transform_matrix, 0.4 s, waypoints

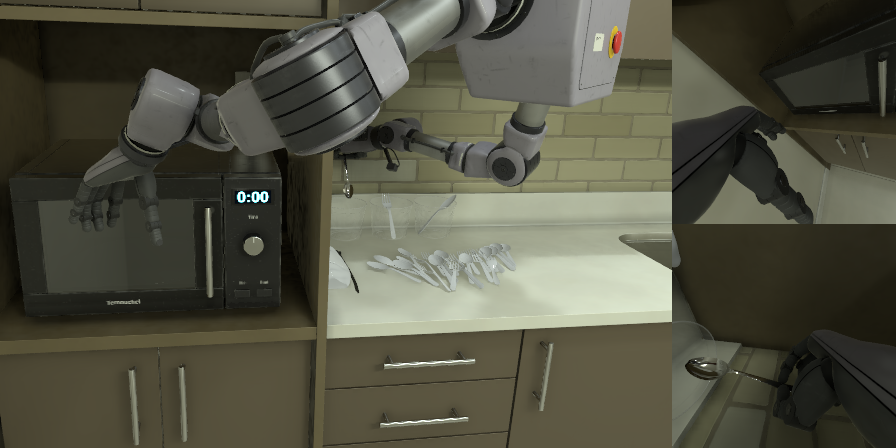R 643 -417 224, 68 -52 -52, 69 70 19, 0, tips 16 35 108, 21 51 110, 5 44 66, -12 42 58, -27 39 54. L 435 450 272, 0 0 -100, -100 0 0, 96, tips 15 12 123, 26 -105 124, 5 -106 125, -16 -106 122, -40 -102 103. Base. Camera -315 1012 574, 54 -79 -30, -82 -57 4
right matrix: -0.268 0.686 0.677 0.643 0.481 0.704 -0.523 -0.417 -0.835 0.186 -0.518 0.224; gripper: 0.000; thumb: 0.016 0.035 0.108; index: 0.021 0.051 0.110; middle: 0.005 0.044 0.066; ring: -0.012 0.042 0.058; little: -0.027 0.039 0.054
left matrix: -0.001 -1.000 0.000 0.435 -1.000 0.001 0.000 0.450 0.000 0.000 -1.000 0.272; gripper: 0.096; thumb: 0.015 0.012 0.123; index: 0.026 -0.105 0.124; middle: 0.005 -0.106 0.125; ring: -0.016 -0.106 0.122; little: -0.040 -0.102 0.103
base: 0.000 0.000 0.000

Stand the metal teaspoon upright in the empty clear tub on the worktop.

right matrix: -0.267 0.687 0.676 0.666 0.482 0.703 -0.523 -0.428 -0.834 0.187 -0.519 0.166; thumb: 0.018 0.039 0.106; index: 0.021 0.047 0.108; ring: -0.011 0.041 0.059; little: -0.027 0.039 0.053
